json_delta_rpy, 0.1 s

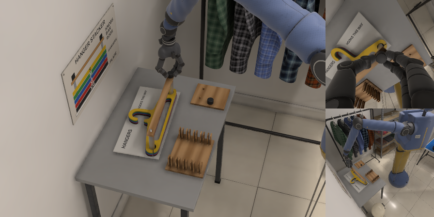R 41 -1068 949, 1 0 -100, -97 25 0, 21, tips 0 -21 176, 15 24 177, -15 21 177. Base. Camera 1211 302 2504, -45 -55 -71, -75 66 -3

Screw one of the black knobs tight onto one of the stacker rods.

{"arm": {"position": {"x": 0.3, "y": -0.8, "z": -0.2}, "rotation": {"roll": 0.0, "pitch": -0.1, "yaw": -11.4}, "grip": 0.04}}
